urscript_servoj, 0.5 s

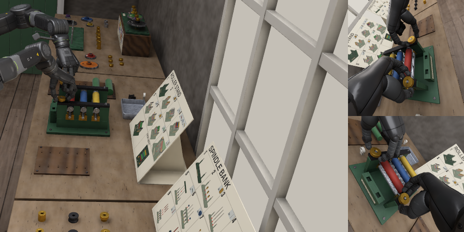R joints 133 40 -105 111 86 -61 48, 524 -85 139, 1 -2 -100, 89 46 0, 32, tips 14 23 124, 23 70 125, 6 70 125, -10 42 57, -22 41 52. L joints 121 40 -92 100 107 -60 -3, 526 70 139, 0 0 -100, -46 89 0, 31, tips 15 -24 124, 25 -70 125, 6 -70 125, -10 -43 56, -22 -42 51. Torso joints 146. Base. Camera 559 -1701 918, 22 87 -45, 97 -17 15
servoj([2.3290, 0.6898, -1.8273, 1.9366, 1.5093, -1.0581, 0.8310]) # right
rq_move(170) # right
set_thumb([0.014, 0.023, 0.124]) # right
set_index([0.023, 0.070, 0.125]) # right
set_middle([0.006, 0.070, 0.125]) # right
set_ring([-0.010, 0.042, 0.057]) # right
set_little([-0.022, 0.041, 0.052]) # right
servoj([2.1104, 0.7063, -1.6094, 1.7458, 1.8640, -1.0455, -0.0463]) # left
rq_move(172) # left
set_thumb([0.015, -0.024, 0.124]) # left
set_index([0.025, -0.070, 0.125]) # left
set_middle([0.006, -0.070, 0.125]) # left
set_ring([-0.010, -0.043, 0.056]) # left
set_little([-0.022, -0.042, 0.051]) # left
set_torso([0.146])
set_base([0.000, 0.000, 0.0000])

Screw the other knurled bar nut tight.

servoj([2.0140, 0.6923, -1.4929, 1.6126, 2.0422, -1.2101, -0.5096]) # right
rq_move(168) # right
set_thumb([0.014, 0.023, 0.125]) # right
set_index([0.024, 0.071, 0.125]) # right
set_ring([-0.010, 0.041, 0.063]) # right
set_little([-0.021, 0.039, 0.059]) # right
servoj([2.3444, 0.5767, -1.8227, 1.9382, 1.4073, -1.2279, 1.2787]) # left
rq_move(167) # left
set_thumb([0.015, -0.023, 0.124]) # left
set_index([0.024, -0.071, 0.125]) # left
set_middle([0.006, -0.071, 0.125]) # left
set_ring([-0.010, -0.039, 0.065]) # left
set_little([-0.021, -0.040, 0.058]) # left
